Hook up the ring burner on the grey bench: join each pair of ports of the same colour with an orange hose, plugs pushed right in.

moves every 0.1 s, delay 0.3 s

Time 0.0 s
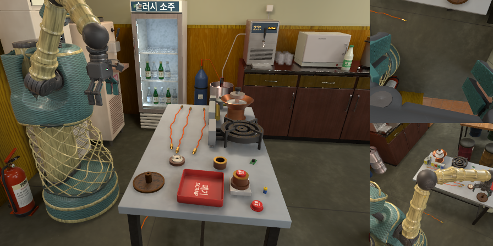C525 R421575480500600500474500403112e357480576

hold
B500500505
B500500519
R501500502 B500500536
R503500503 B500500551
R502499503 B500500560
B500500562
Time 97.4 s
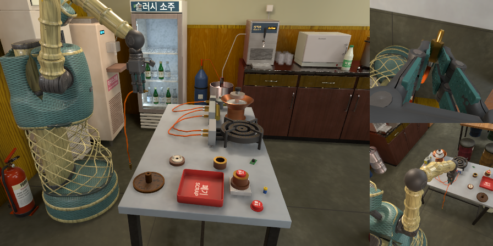C525 R442587551501600500475500403015e344468584

hold
hold
hold
hold
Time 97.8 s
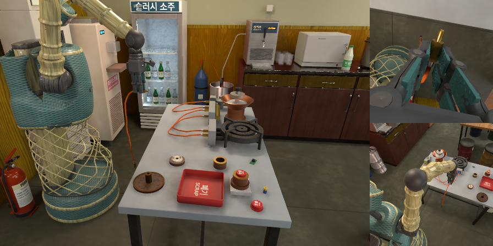C525 R442587551501600500475500403015e344468584

hold
hold
hold
hold
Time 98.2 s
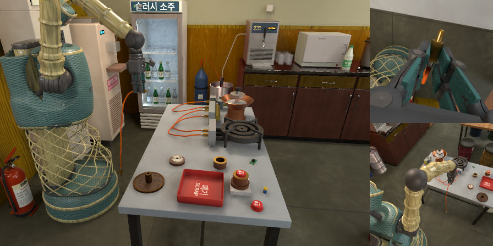C525 R442587551501600500475500403015e344468584

hold
hold
hold
hold
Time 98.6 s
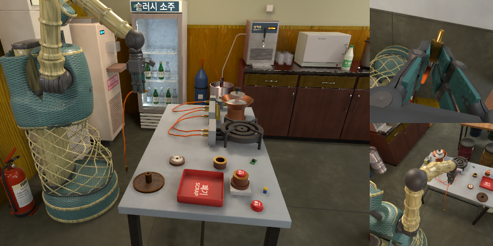C525 R442587551501600500475500403015e344468584

hold
hold
hold
hold
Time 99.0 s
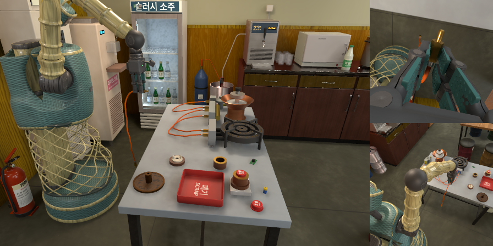C525 R442587551501600500475500403015e344468584

hold
hold
hold
hold
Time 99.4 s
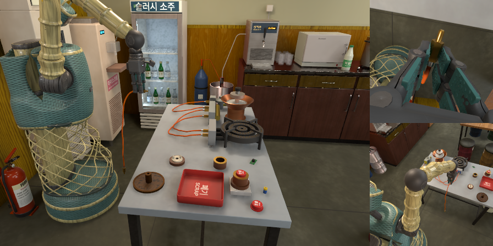C525 R442587551501600500475500403015e344468584

hold
hold
hold
hold
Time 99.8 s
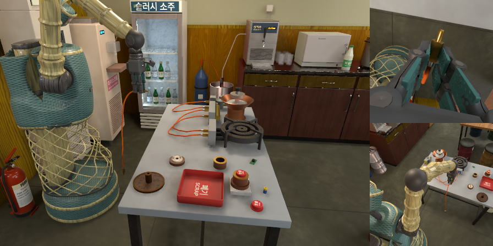C525 R442587551501600500475500403015e344468584

hold
hold
hold
hold
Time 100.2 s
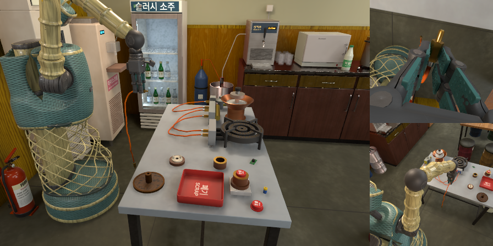C525 R442587551501600500475500403015e344468584

hold
hold
hold
hold
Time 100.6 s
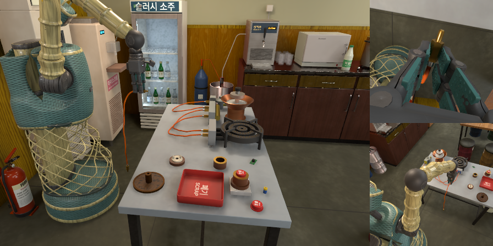C525 R442587551501600500475500403015e344468584

hold
hold
hold
hold
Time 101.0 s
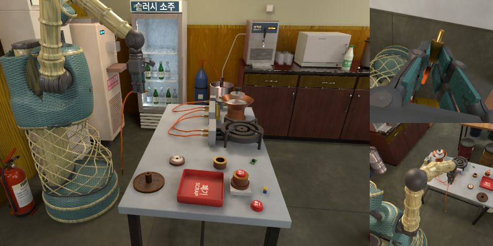C525 R442587551501600500475500403015e344468584

hold
hold
hold
hold
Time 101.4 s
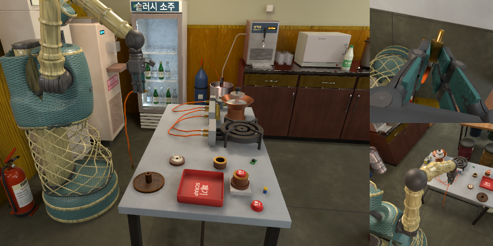C525 R442587551501600500475500403015e344468584

hold
hold
hold
hold
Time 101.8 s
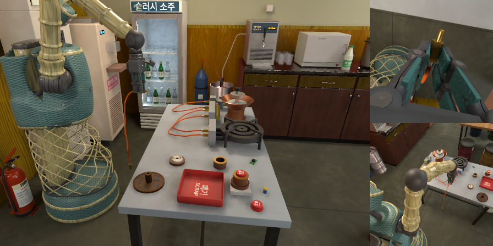C525 R442587551501600500475500403015e344468584

hold
hold
hold
hold
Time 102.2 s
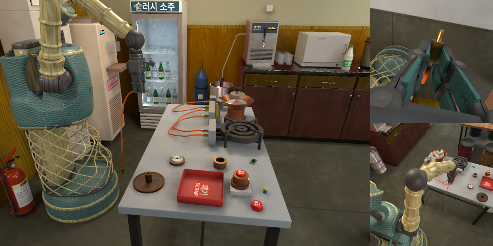C525 R442587551501600500475500403015e344468584

hold
hold
hold
hold
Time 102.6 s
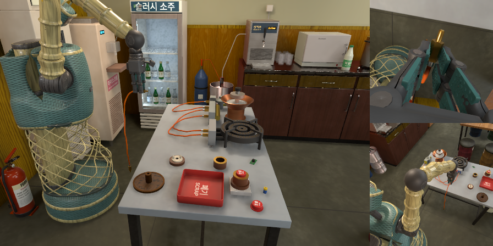C525 R442587551501600500475500403015e344468584

hold
hold
hold
hold
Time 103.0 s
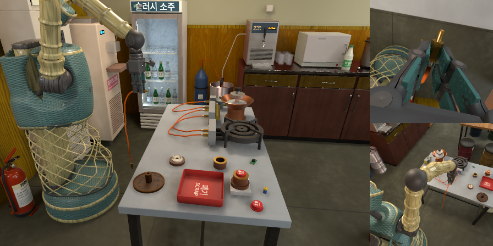C525 R442587551501600500475500403015e344468584

hold
hold
hold
hold
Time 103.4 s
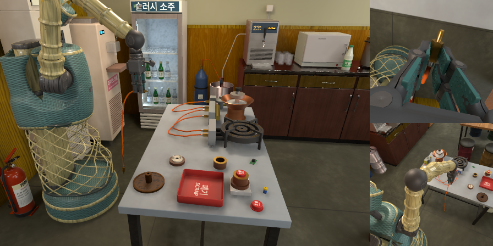C525 R442587551501600500475500403015e344468584

hold
hold
hold
hold
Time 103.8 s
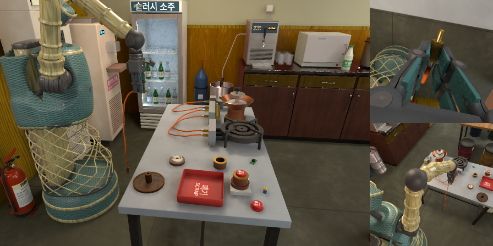C525 R442587551501600500475500403015e344468584

hold
hold
hold
hold
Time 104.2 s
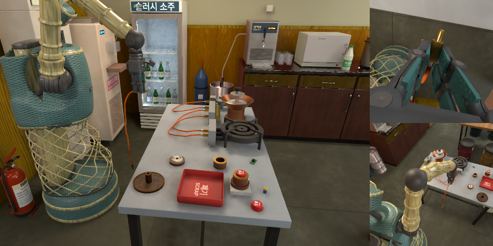C525 R442587551501600500475500403015e344468584

R499493500e500498510
R498485500e499497522
R498473501e499496532
R500464500e498497536
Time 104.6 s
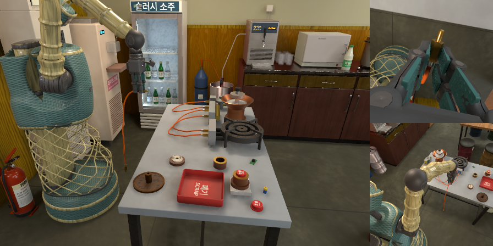C525 R442587550501600500475500403015e344468584

R502458498e499498533
R504458498500499501500e499499526
R505458499500497501500e500500520
R506458500500494500500e500500516
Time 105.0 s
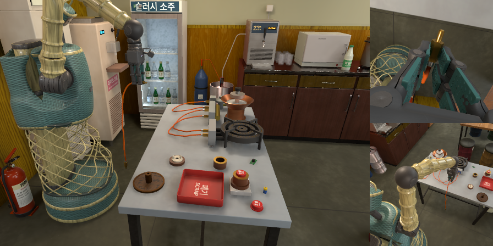C525 R442574550501600500475500403015e343466597

R505460501500489500500e500500514
R504462502500484500500e500500513
R502464503500481500500e500501513
R500465504500481500500e499501512
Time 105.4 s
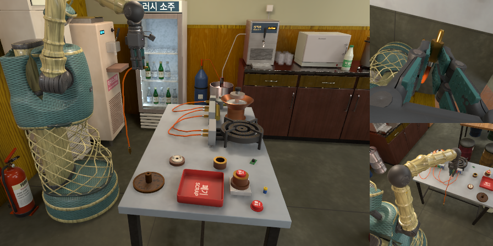C525 R444553549501600500484500401015e343466608

R500466503500481501500e500501509
R502467502500482501500e501500503
R508468500500482500500e505501499
R513470498500481500500e512503499
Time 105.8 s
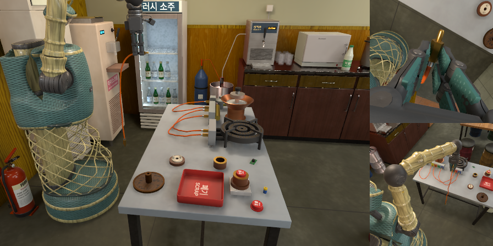C525 R445539551501600500509500400015e342466612

R520475497500481500500e517504491
R527479497500481500500e519504480
R532485496501481500500e522506474
R536490496500482500500
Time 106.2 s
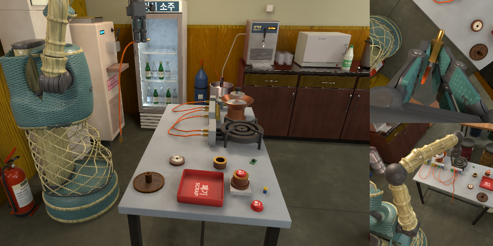C525 R449526550501600500537500407015e344466613

R539494499500482500500
R539497501500481500500
R537501501500481499500
R535503501500482499500
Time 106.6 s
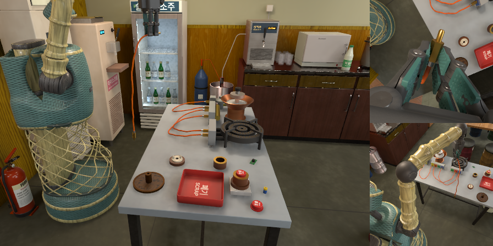C525 R466519548500600501565501424015e358470600

R533503502500482499500
R532503503500482500500
R533503501500484500500e531518489
R533504500500487499500
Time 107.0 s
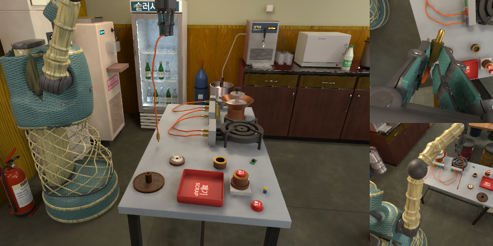C525 R482520548500600501584500445015e370477591

R527504500500493500500
R517501499500497500500
R507499499
hold
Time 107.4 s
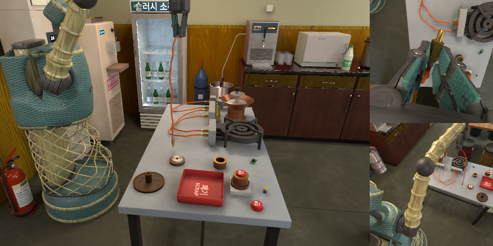C525 R494522548500600501592501462015e380483587

R499499501
hold
hold
hold
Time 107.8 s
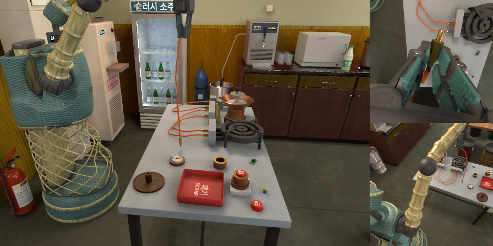C525 R497522547500600501593501463015e385487585

hold
hold
hold
hold
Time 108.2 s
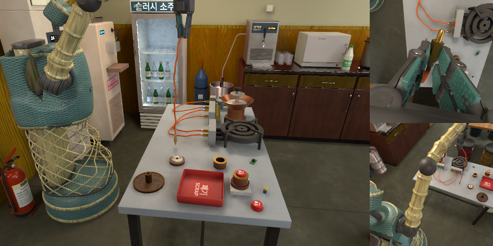C525 R497522547500600501593501463015e385486585

hold
hold
hold
hold
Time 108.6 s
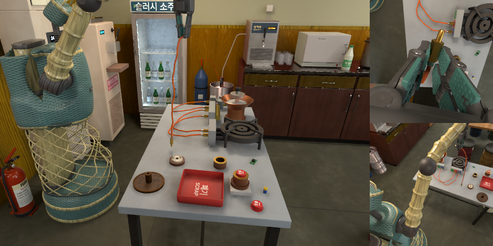C525 R497522547500600501593501463015e385486585

R501504505
R502510510500501500500
R503519518499504500500
R504525524499508499500
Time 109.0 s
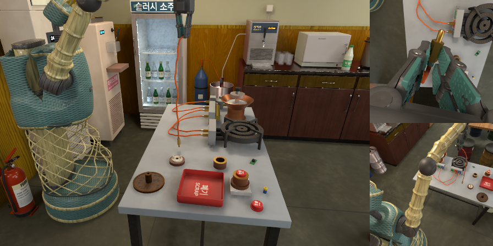C525 R497522547500600501593501463015e385486585

R505529528500512500500
R505531529500516500500
R506533529500518500500e504501529
R506532529500518500500e505503529
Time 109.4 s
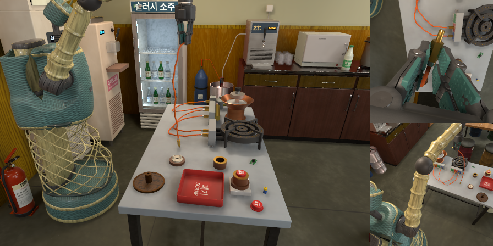C525 R500533557500600500588500452015e385485592

R506532529500518500500e506504528
R505532528500518500500e506505527
R505534526500518500500e507507527
R506535525500518500500
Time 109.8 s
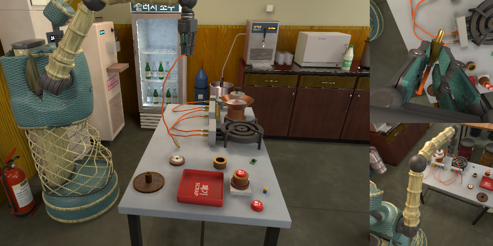C525 R502546568500600500574500433015e387486602

R506535525500518500500
R505535524500518500500
R505537522500518500500
R506537521500518500500
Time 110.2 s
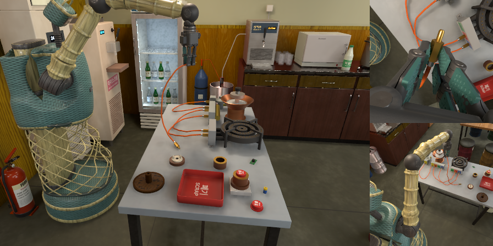C525 R505561580500600500553500415015e390489613

R506538519500518500500e512515525
R505539517500518500500
R505539517499518500500
R505540516499518500500e511514512
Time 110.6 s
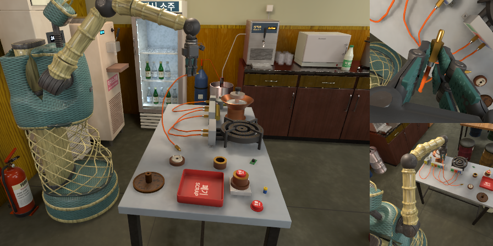C525 R508580590500600501524500403015e396495626

R506540515500517499500e511512503
R506539514500514499500
R506540513500509500500
R507541514500505500500e514513495
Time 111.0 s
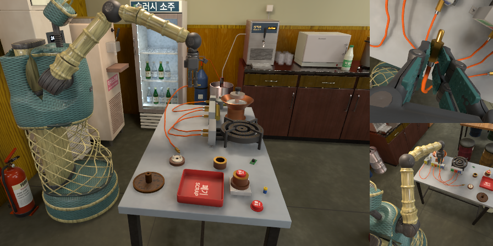C525 R511598597501600500496500400015e402502632

R508541513e515513491
R508540511e515517498
R508541511e516521503
R509540512e516522504
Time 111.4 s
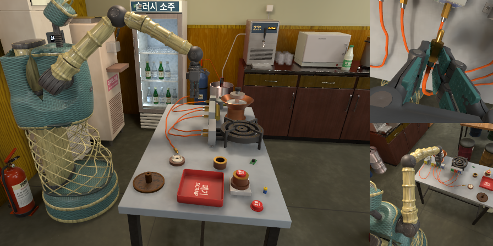C525 R514616603500600499487500401015e408509631

R509538510e516522503
R508534508e514520502
R507524505e511516501
R505514502
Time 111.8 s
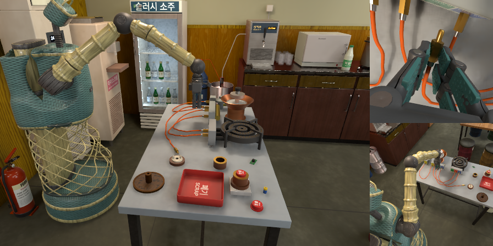C525 R518632607500600500487500401015e414516632

R502505501
R501501500
hold
hold
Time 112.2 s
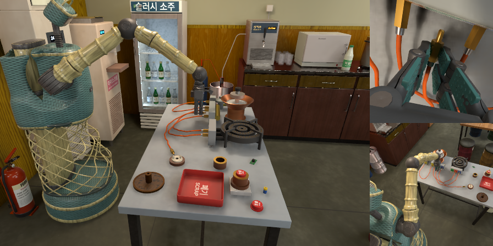C525 R521641609500600500487500401015e419523633

hold
hold
hold
hold
